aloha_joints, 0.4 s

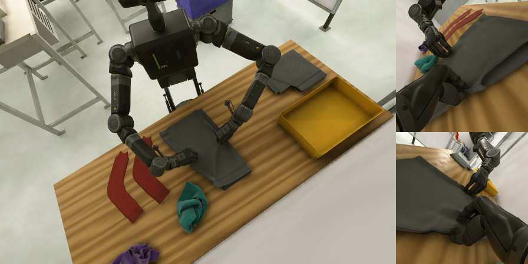R joints 65 22 -63 59 111 -76 -82, 519 -51 825, -5 25 -97, -25 93 25, 35, tips 16 3 124, 21 52 126, 4 54 125, -13 51 122, -27 53 109. L joints 69 49 -82 97 97 -47 -39, 467 137 817, 2 -5 -100, -26 96 -6, 0, tips 14 -34 124, 24 -47 125, 4 -47 125, -13 -47 122, -28 -49 109. Torso joints 269. Base. Camera 839 32 1786, -42 -1 -91, 27 95 -14
[1.207, 0.862, -1.429, 1.688, 1.693, -0.824, -0.674, 0.00, 0.014, -0.034, 0.124, 0.024, -0.047, 0.125, 0.004, -0.047, 0.125, -0.013, -0.047, 0.122, -0.028, -0.049, 0.109, 1.130, 0.392, -1.106, 1.028, 1.936, -1.328, -1.429, 0.37, 0.016, 0.003, 0.124, 0.021, 0.052, 0.126, 0.004, 0.054, 0.125, -0.013, 0.051, 0.122, -0.027, 0.053, 0.109, 0.269, 0.000, 0.000, 0.000]

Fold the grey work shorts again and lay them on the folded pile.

[1.203, 0.860, -1.431, 1.683, 1.696, -0.825, -0.678, 0.00, 0.017, -0.057, 0.116, 0.020, -0.037, 0.120, 0.004, -0.042, 0.123, -0.013, -0.047, 0.122, -0.028, -0.049, 0.109, 1.100, 0.378, -1.096, 0.998, 1.957, -1.326, -1.471, 0.04, 0.016, 0.031, 0.122, 0.020, 0.042, 0.122, 0.004, 0.048, 0.124, -0.013, 0.052, 0.122, -0.027, 0.053, 0.109, 0.268, 0.000, 0.000, 0.000]
